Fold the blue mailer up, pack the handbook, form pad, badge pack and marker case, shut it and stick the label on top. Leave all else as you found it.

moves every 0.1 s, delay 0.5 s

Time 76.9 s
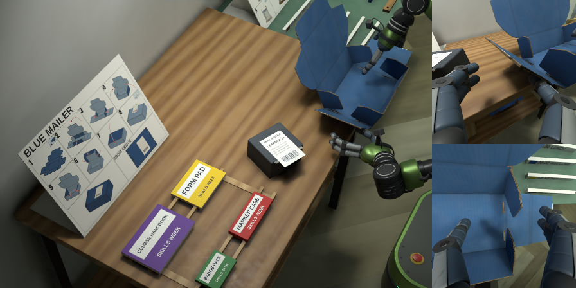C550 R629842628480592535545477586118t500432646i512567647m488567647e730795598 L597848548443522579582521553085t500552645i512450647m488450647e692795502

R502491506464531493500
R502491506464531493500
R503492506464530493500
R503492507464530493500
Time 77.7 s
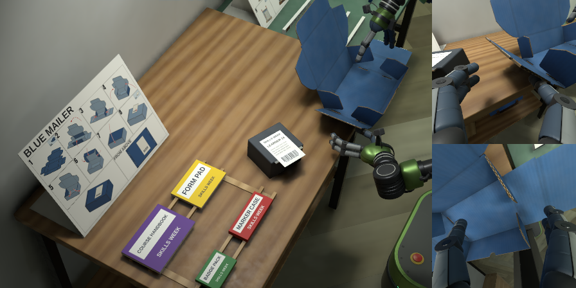C550 R629838629495598480584515553126t500425645i512574647m488574647e722793606 L597848548443522579582521553085t500552645i512450647m488450647e692795502

R505495505462528494500
R506496505461527495500
R506496504461527496500
R507497504460526497500
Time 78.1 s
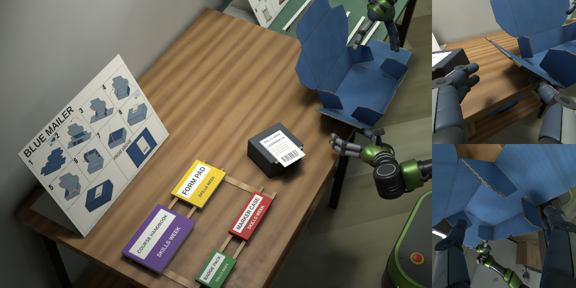C550 R630836631490583446596522516126t500425645i512574647m488574647e721792611 L597848548443522579582521553085t500552645i512450647m488450647e692795502

R508499503460525497500
R508502502461524498500
R507505500464522499500
R503508495474516499500
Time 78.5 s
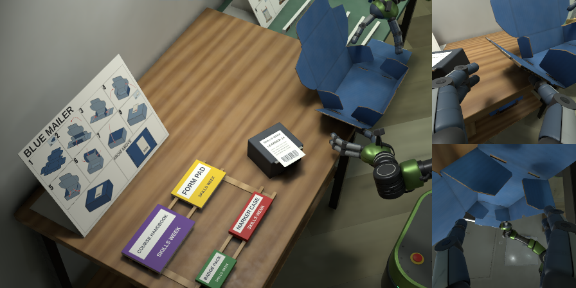C550 R631834631474556421597516479126t500425645i512574647m488574647e724792612 L597848548443522579582521553085t500552645i512450647m488450647e692795502

R498510489
R496511488494504500500
R496512490
R498510494
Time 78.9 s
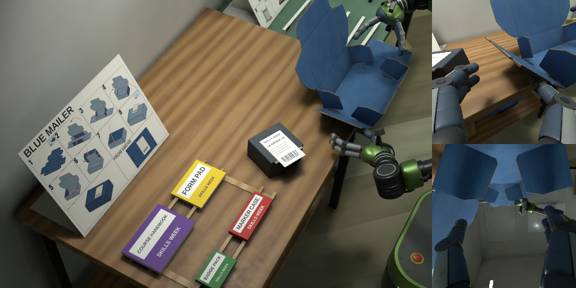C550 R633833632456526414589501454126t500425645i512574647m488574647e728793611 L597848548443522579582521553085t500552645i512450647m488450647e692795502

hold
hold
hold
hold
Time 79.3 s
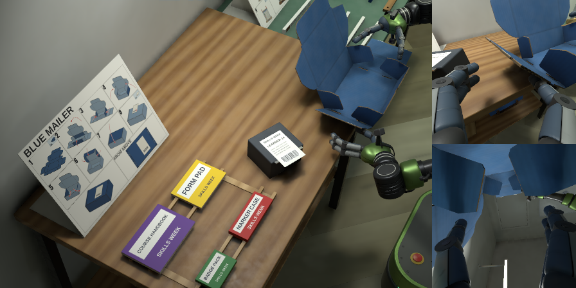C550 R632837629446511416583492445126t500425645i512574647m488574647e730794608 L597848548443522579582521553085t500552645i512450647m488450647e692795502

hold
hold
R501498499
R502498499
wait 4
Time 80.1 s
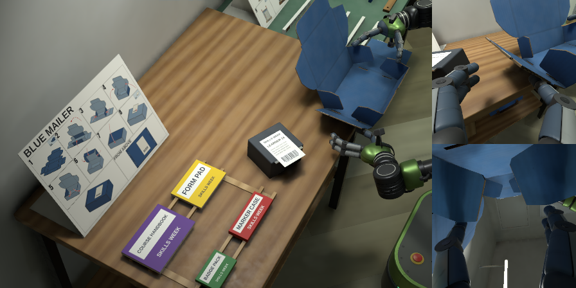C550 R631838629446511416583492445126t500425645i512574647m488574647e729794608 L597848548443522579582521553085t500552645i512450647m488450647e692795502

R501506499
R500512499
R500517499499499500500
R499518500
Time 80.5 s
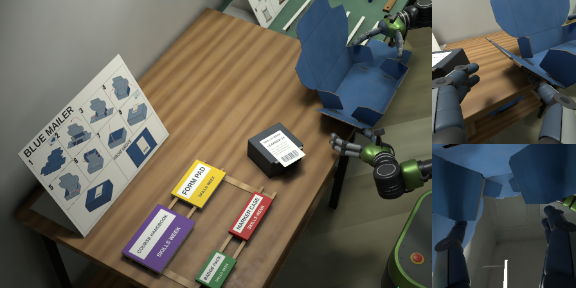C550 R632838629446511416583492445126t500425645i512574647m488574647e730794608 L597848548443522579582521553085t500552645i512450647m488450647e692795502

R500514500
hold
hold
hold
hold
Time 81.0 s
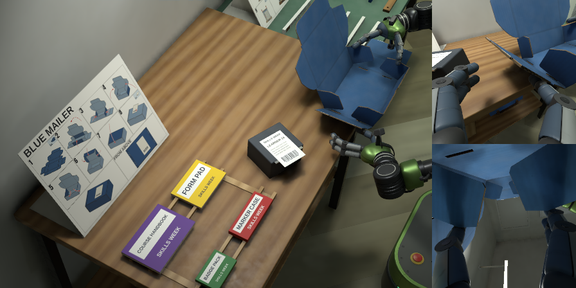C550 R632841628446510416583492445126t500425645i512574647m488574647e729794609 L597848548443522579582521553085t500552645i512450647m488450647e692795502

Ri500501499
hold
Rt500507501i500495499m500494500
R503507496t500513501i500489500m500488500
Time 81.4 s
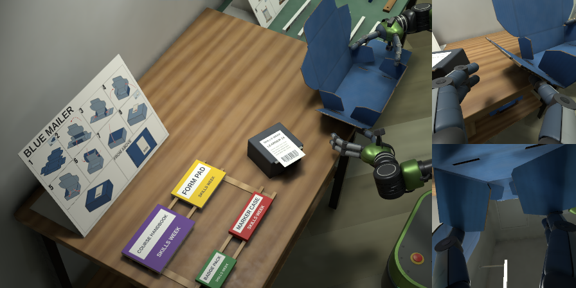C550 R631842629447510416584493446126t500425645i512573647m488574647e726793612 L597848547443522579582521553085t500552645i512450647m488450647e692795502

R502507495t500512500i500489499
R502507495t500511499i500490499m500490499
R502506494t500510499i500490499m500489499
R502506495t500511500i500489500m500489500
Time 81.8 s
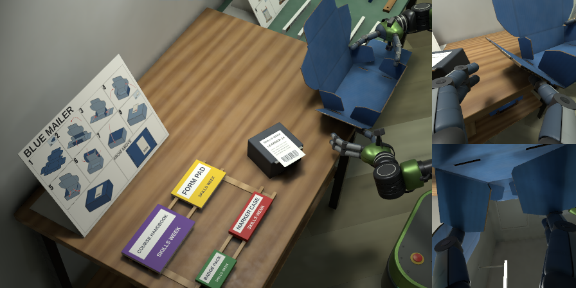C550 R631842629446510416584493446126t500425645i512572647m488574647e726793612 L597848547443522579582521553085t500552645i512450647m488450647e692795502

R501506495t500512500i500488500m500488500
R501505495t500512500i500488500m500487500
R501505495t500512500i500488500m500488500 L501498500499500499500
R501504495500499500500t500512500i500488500m500488500 L503495501499499498500
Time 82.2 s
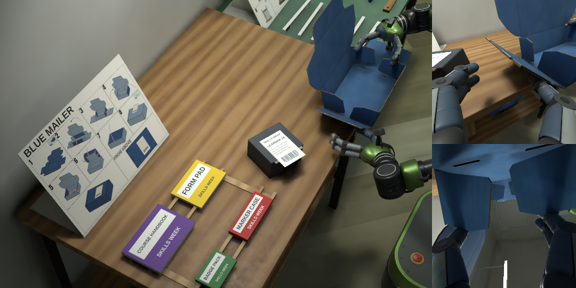C550 R631843629447510416584493446101t500440646i512557647m488560647e727793611 L597848547443522579582521553085t500552645i512450647m488450647e692795502

R500503496t500512500i500488500m500488500 L505492503498498497500
R500503496t500512500i500488500m500488500 L505490505497498495500
R500502496t500512500i500488500m500488500 L504488507496498493500
R500502496t500512500i500487500m500488500 L502488509496499492500
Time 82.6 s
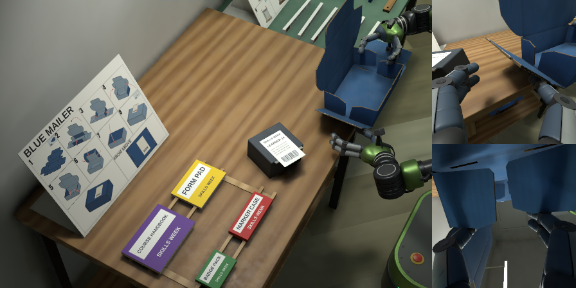C550 R631843628447510416584492446071t500455645i512542647m488545647e727793611 L597848547443522579582521553085t500552645i512450647m488450647e692795502

R499502496t500512500i500487500m500488500 L501488510497499492500
Rt500505500i500487499m500490500 L500488510497499492500
Rt500505500i500493499m500495500 L501490509497499493500
R501503498500500501500i500492499m500496500 L501493506
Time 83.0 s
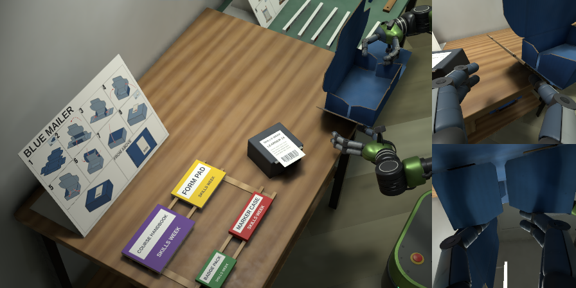C550 R631844627447511416584492447049t500467646i512534647m488533647e727793611 L598847548443525578582520554085t500552645i512450647m488450647e695795502

Rt500507498i500493498m500496499 L501496504499500497500t500499501
Rt500515494i500485495m500489496
Rt500518492i500482494m500486495
Rt500511495i500486496m500491497
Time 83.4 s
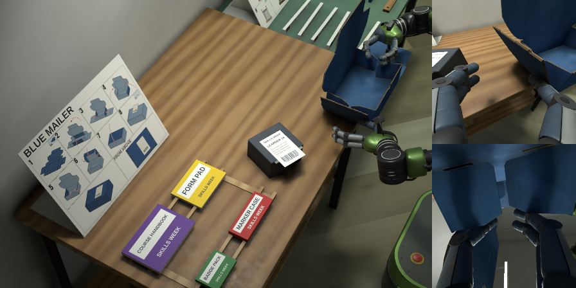C550 R630844626448510416584491447024t500481646i512524648m488520647e727793610 L599843551444533576583515554085t500552645i512450647m488450647e697795502

Rt500501500i500494499m500498500 Lt500501500
R501502498t500493503i500501501m500503501
Rt500492504i500504502m500505502 L501500499
R502502498500500500500t500491504i500505502m500505502
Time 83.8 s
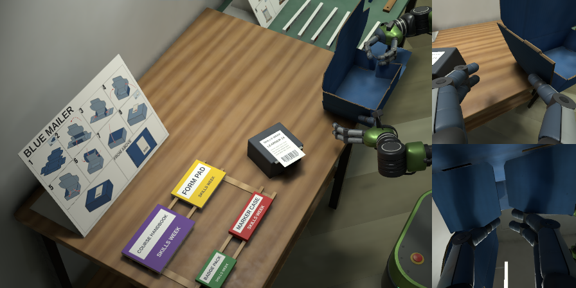C550 R630844626448510415584491447012t500488644i512520646m488514646e727793610 L599842553445537575583513554085t500551646i512450647m488450647e698795501

Rt500493503i500506503m500505502 Lt500501499
Rt500494502
R502503499t500495502i500506502m500503501 Lt500502499
R503503498499500499500
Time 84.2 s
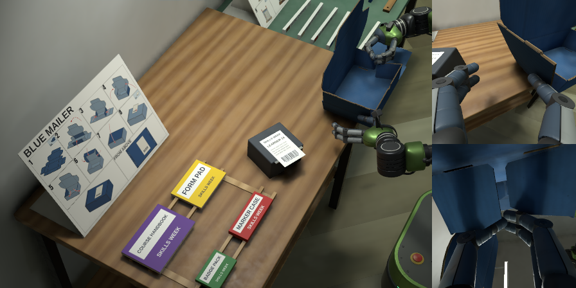C550 R630844626447510416584492447000t500495641i512508643m488508644e727793610 L599842553446537575583512554084t500551646i512450647m488450647e697795501

R503504498t500496501
Rt500496501m500501500
R503505498499500499500i500506502
Rm500501500
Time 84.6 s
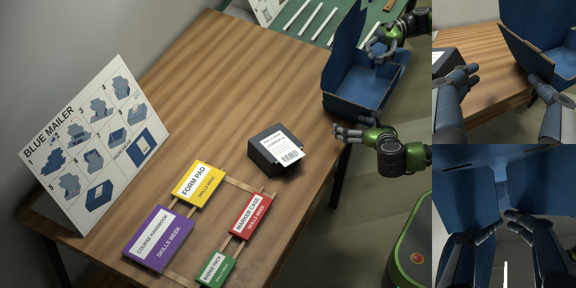C550 R630844626447510416584492446005t500489644i512509645m488513646e727793610 L599842553445537575583512554085t500551645i512450647m488450647e697795501

R504505498498500498500
R504506497
R504506497498500497500
R504507497498500497500
R504507498498501497500
R504508498498501497500
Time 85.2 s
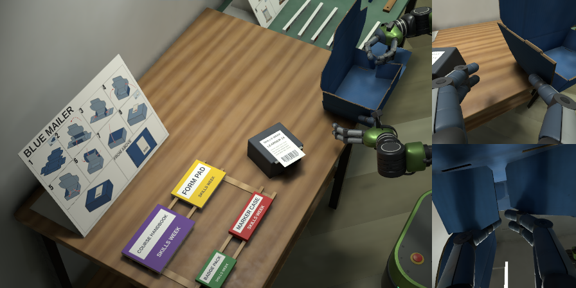C550 R630844626447511416584491446008t500487644i512510645m488515646e727793610 L599842553445537575583512554086t500552645i512450647m488450647e697795501

R504508498497500497500 Lt500500501
R504508497497500497500
Rt500496501
hold
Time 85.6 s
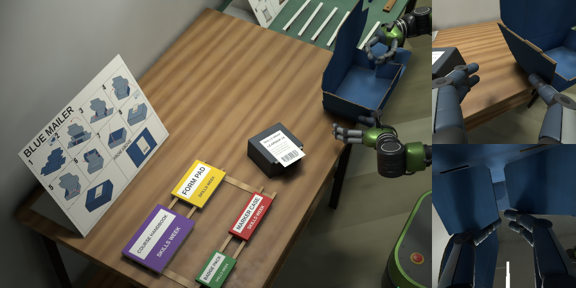C550 R630844625447511416583489446007t500487644i512509645m488515646e728794609 L599842552445537575583512554086t500552645i512450647m488450647e697795501

hold
hold
hold
Lt500500499
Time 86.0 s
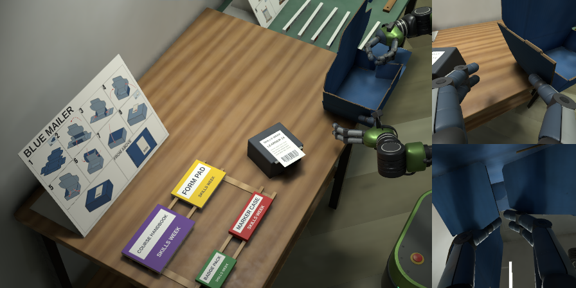C550 R631844625446510417582486445007t500488644i512508645m488515646e728794609 L599842552446537575583512554086t500552646i512450647m488450647e697795501

L501499501
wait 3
L501494508499500495500t500494500i500505500m500505500
L502488516497499489500t500487500i500511500m500511500
L503483525496499483500t500487500i500511500m500511500
L505482531495499480500t500489500i500511500m500512500
L507483535496499478500t500495500i500505500m500505500
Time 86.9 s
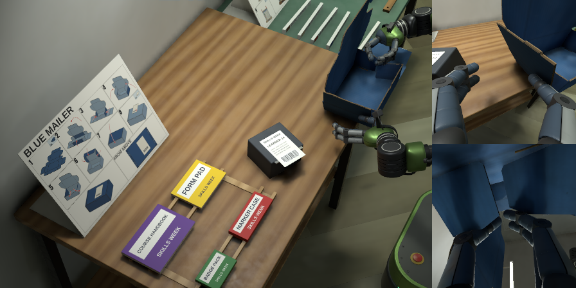C550 R631844625446510417582485445007t500487644i512508645m488515646e728794609 L599842553445537575583512554085t500552645i512450647m488450647e698795501

L508486538496499477500i500505500m500505500
L509492538497498476500t500496499m500503499
L508498536498498476500t500491499i500507499m500507499
L509504532499498476500t500500501i500501500m500501500
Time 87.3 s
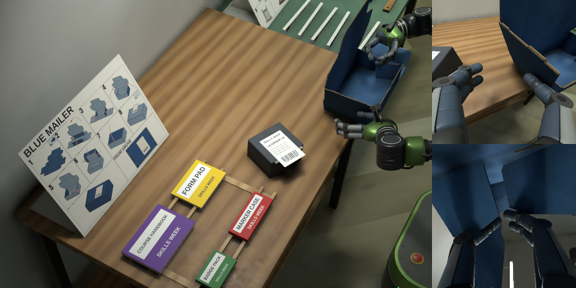C550 R631844625446510417582485445007t500487644i512508645m488515646e728794609 L600839556448543574584507555066t500541645i512458647m488458647e697795500

L509508528499498476500t500504501
L509512525499498476500t500507501
L509516524499499476500t500511502i500499500
L508518523499499478500t500514502
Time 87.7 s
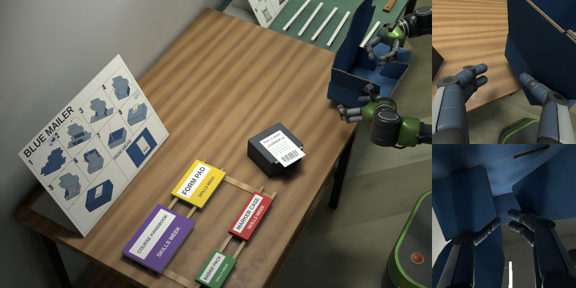C550 R632844626445511417582487444012t500485645i512515647m488515646e729794608 L602835567460558571583489555054t500535645i512464647m488465647e693795499

L506515518499499481500t500511501
L505511511499499487500
Ri500501500m500501500 Lt500502500
Lt500496500
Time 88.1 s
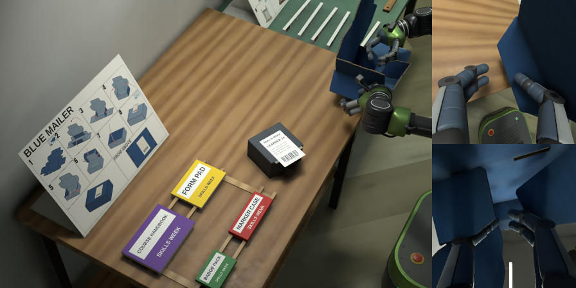C550 R631845625445512417582487444014t500483645i512515647m488515646e729794608 L605836575475567570576470557044t500527644i512466647m488466647e687796500

Lt500495500
hold
hold
hold
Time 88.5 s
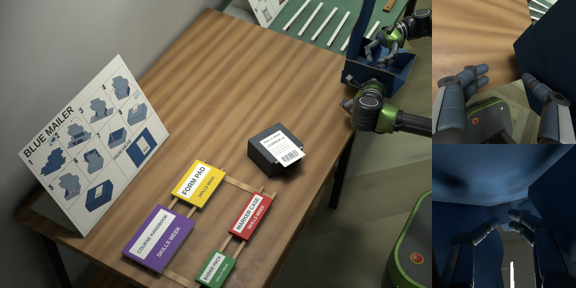C550 R631846625446510416582484445014t500483645i512515647m488515646e728794609 L608842581490572568568455558058t500541646i512466647m488466647e681796502

L500500499
hold
hold
hold
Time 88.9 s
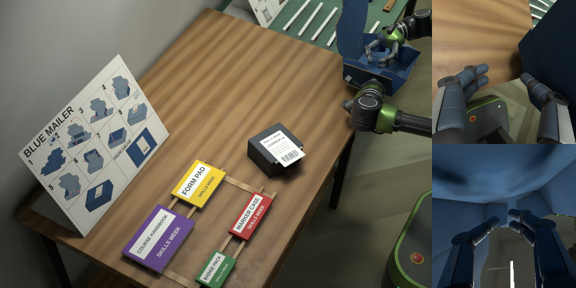C550 R631846625446510416582484445015t500483645i512516647m488516646e728794609 L608842582491573568566453558054t500537646i512466647m488466647e681796502

L501500499
L501500498
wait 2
L501499499
hold
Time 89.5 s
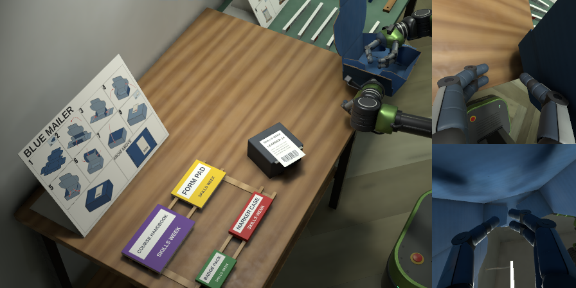C550 R631846625446510416582484445015t500483645i512516647m488516646e728794609 L608843581491573568566453558053t500536646i512466647m488466647e681796502

hold
R501493499501500502500t500491500i500509500m500509500 L499501493501500504500t500508500i500492500m500491500
R501486498502500503500t500483500i500517500m500517500 L497503485501500509500t500516500i500483500m500483500
R502478497503500506500t500476500i500524500m500524500 L494505476502500515500t500518500i500481500m500481500
R502472496504500507500t500473500i500527500m500527500 L493506469503500519500
R502468495505500508500t500472500i500528500m500528500 L492506466504501522500t500506499
R502465495505500509500t500473500i500526500m500528500 L491506465504501523500
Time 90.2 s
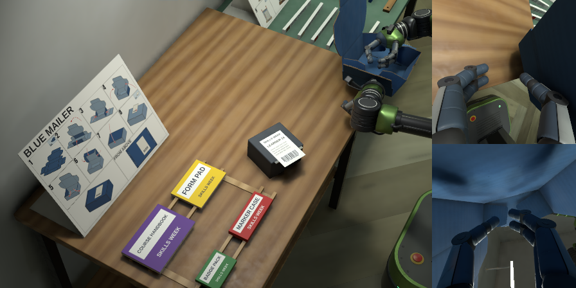C550 R631846625446510416582484445018t500482645i512517647m488517646e728794609 L608843581491573568567454558056t500537646i512464647m488464647e681796502

R502465496505500509500t500480500i500521500 L491507464504501524500
R503464496504500509500i500512499m500512499 L492507465504501525500
R503465496504500509500i500506499 L493507465504501526500
R504466497506499508500 L493507466504500526500
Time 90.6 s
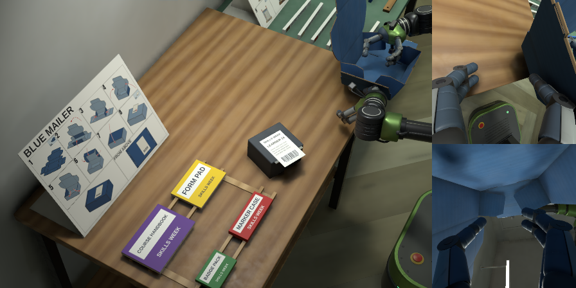C550 R632839624446510417583492445078t500452646i512547647m488547647e732795605 L605844573479568571574464557091t500554646i512446647m488447647e686796500

R504476502516494507500m500501500 L493507466504500526500
R505487507527489505500 L494506467504500526500
R505497512536485504500 L493506468504500526500
R505502514540482503500 L494506470504501526500
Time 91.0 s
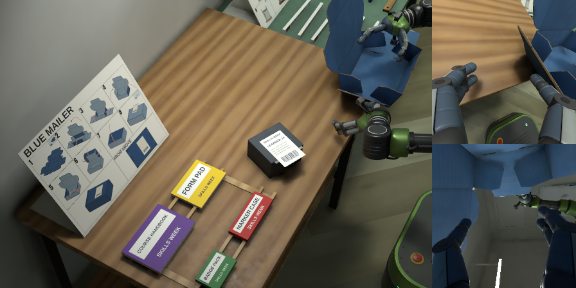C550 R632828623445509417583502445117t500432646i512566647m488566647e735795601 L602846562463556574582482554092t500555645i512446647m488446647e691796500

R505504515542481503500 L494505472504501524500
R506504515542480504500 L496503476503500521500
R506504514542479504500 L497502484502500514500
R506504513542479504500 L499501491
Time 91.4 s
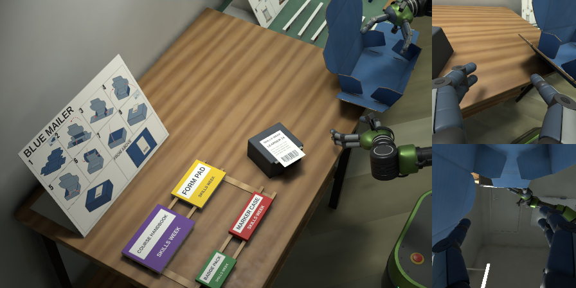C550 R633823624451525417587519455118t500432646i512567647m488567646e735795602 L599848552450540577584502554092t500555645i512446647m488446647e693795501

R506505513541478504500
R506505513541477505500
R507505514540476505500
R507506513540475504500
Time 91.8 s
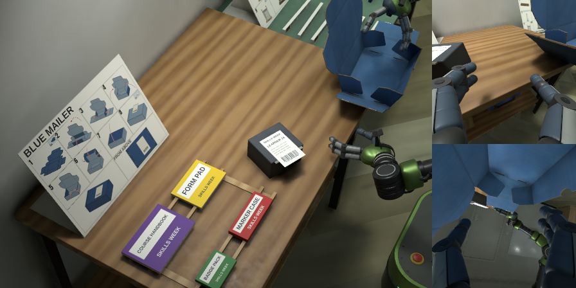C550 R635825628464556425592534481118t500432646i512567647m488567647e732795605 L597849545444525579583518553092t500555645i512446647m488446647e692795502

R507506513539475504500
R507507512539474503500
R507507513538473503500
R508508513538472502500
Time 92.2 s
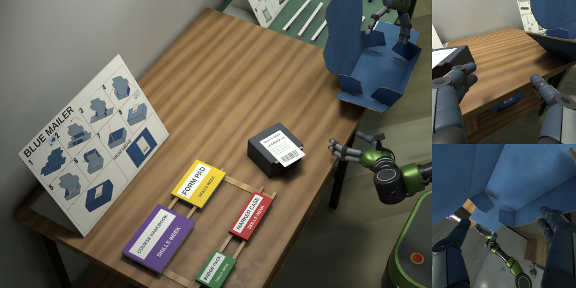C550 R637827633476583449590538520118t500432646i512567647m488567647e730794606 L597849543443523579582521554092t500555645i512446647m488446647e691796502

R508508513537472501500
R509508514536472501500
R508508513533473500500
R507508512529475499500
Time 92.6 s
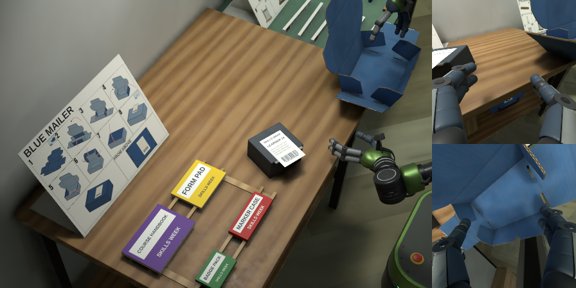C550 R639830638482597483579525557118t500432646i512567647m488567647e730794605 L597849543443523579582521554092t500555645i512446647m488446647e691796502

R505505508521483499500
R503502504512490499500
hold
hold
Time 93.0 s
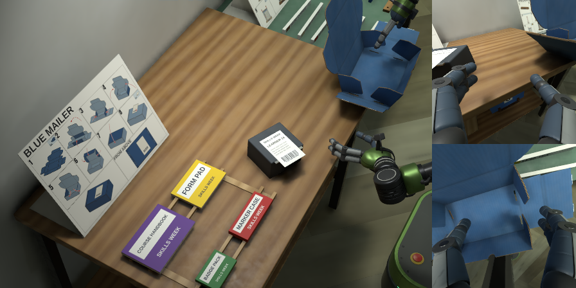C550 R641833643481597516557497582118t500432646i512567647m488567647e732795602 L597849543443523579582521554092t500555645i512446647m488446647e691796502

hold
hold
R501508500 L501502498501500502500
R501517500500499501500 L500505497503500505500
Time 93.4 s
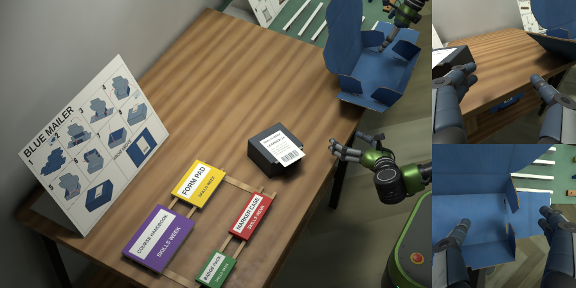C550 R643834646478592533541478588118t500432646i512567647m488567647e735795599 L597849543443523579582521554092t500555645i512446647m488446647e691796502

R501528501 L499507495504501507500
R500534501500498500500 L499508495504501507500
R500536501500498500500
R501534501500498500500 L500503498
R501529500
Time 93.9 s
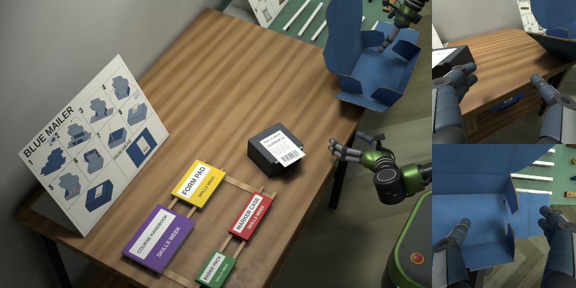C550 R643835646478591534541477588118t500432646i512567647m488567647e735795599 L597849543442522579582521554092t500555645i512446647m488446647e691796502

R501523500
R501519500
R501517500
R501515500
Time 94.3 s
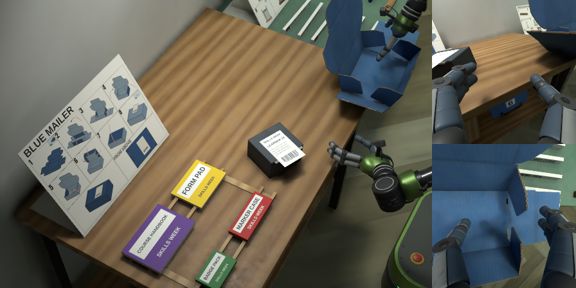C550 R642845646477591533539477589118t500432646i512567647m488567647e736796598 L596852542442515580581525554092t500555645i512446647m488446647e688796502

R501512500
hold
R501504500
hold
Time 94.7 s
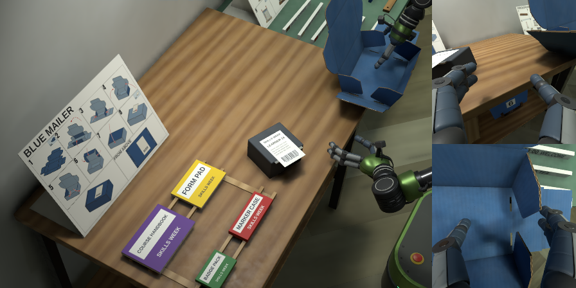C550 R643854646477591533538477590118t500432646i512567647m488567647e736796598 L596852542442515580580525554092t500555645i512446647m488446647e688796502

hold
Rt500499499
hold
R500503499
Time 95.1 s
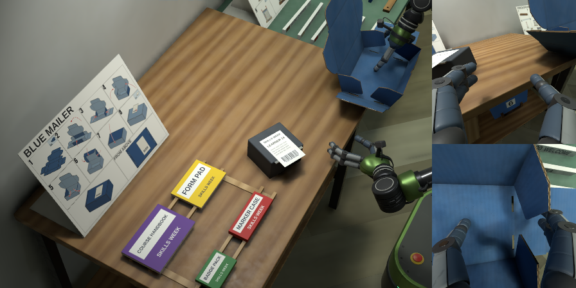C550 R643856646476592533538478590118t500432646i512567647m488567647e736796599 L596852542442515580581525554092t500555645i512446647m488446647e688796502

R499502496
R496502491
R492502485501501499500
R489502479501502499500t500498500
R487502474t500497500
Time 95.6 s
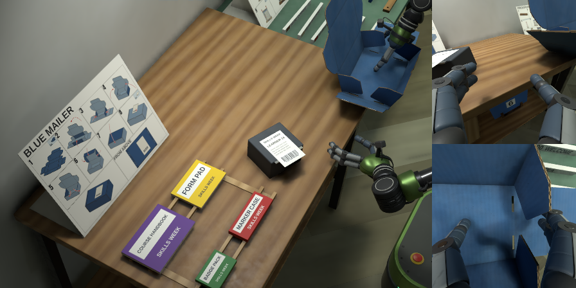C550 R643856646476592532538479590118t500432645i512567647m488567647e736796599 L596852542442515580581525554092t500555645i512446647m488446647e688796502

R485502471501502500500
R485503470501503500500t500495499
R484503470
R485503470501503499500t500495499
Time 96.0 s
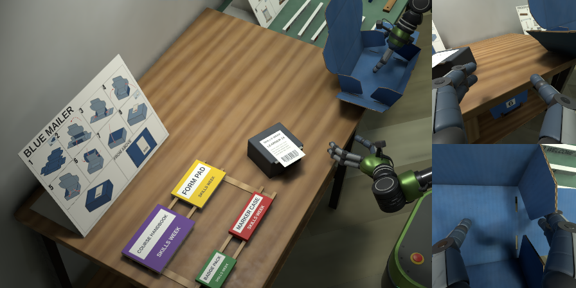C550 R641856644476592532539479590117t500433645i512567647m488567647e735796599 L596852542442515580580525554092t500555645i512446647m488446647e688796502

R485503470
R485503471501502499500i500499500
R486503473502502499500
R488503476502502499500t500496498
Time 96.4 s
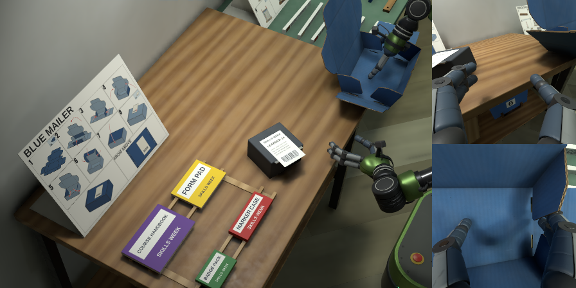C550 R636856636477592532541479589117t500433646i512568647m488567647e735796598 L596852542442515580580525554092t500555645i512446647m488446647e688796502

R491503481501502499500
R495503487
hold
hold
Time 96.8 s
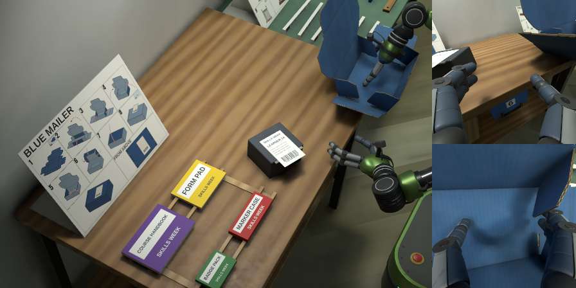C550 R630856627478592533544479588119t500431646i512568646m488567647e732795598 L596852542442515580580525554092t500555645i512446647m488446647e688796502

Rt500498500
hold
Rt500500501
R501502499t500501500 L501500499
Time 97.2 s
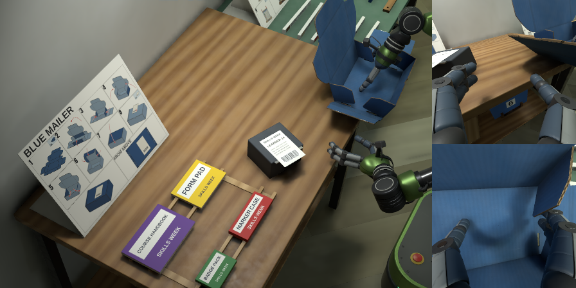C550 R628856623479592533545479587120t500430645i512567646m488567647e731795597 L596852542442515580581525554092t500555645i512446647m488446647e688796502

R499500499501500500500 L500500496
R496497498t500502500 L498500492
R493496494500500500500 L497499489
R490495490t500502501 L497499488
R490496487
R490497485
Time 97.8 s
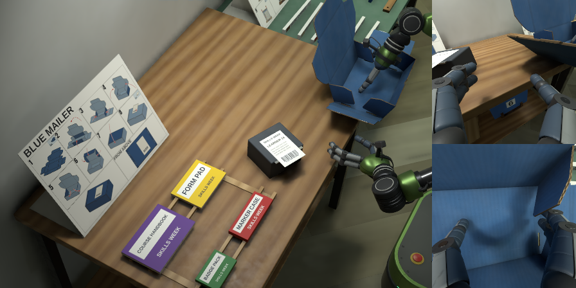C550 R628856622479592533545479587121t500429645i512568646m488567647e731795597 L596852542442515580580525554092t500555645i512446647m488446647e688796502

R490498484
R490499484
R492500485
R493500487
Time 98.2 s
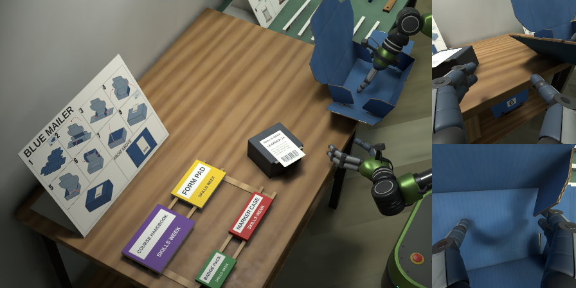C550 R626856621479592533545479587119t500431645i512568646m488567647e730795598 L595852539442515580581525554092t500555645i512446647m488446647e687796502

hold
hold
Ri500499501
hold
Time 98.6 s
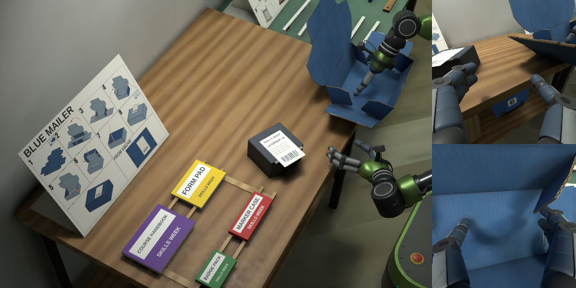C550 R622855616479592533545479587119t500432646i512568646m488567647e727795597 L595852538442515580581525554092t500555645i512446647m488446647e686796502

hold
hold
hold
hold
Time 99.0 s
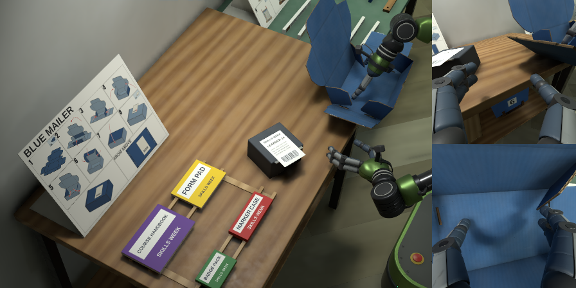C550 R620855613479592533545479587119t500432646i512568646m488567647e725794597 L595852538442515580581525554092t500555645i512446647m488446647e686796502

hold
R500499495500499500500
R499500489500497500500
R498500483501496500500i500499500
R498500480501495500500
R497500478501495500500i500500499
R496500479
R495500479
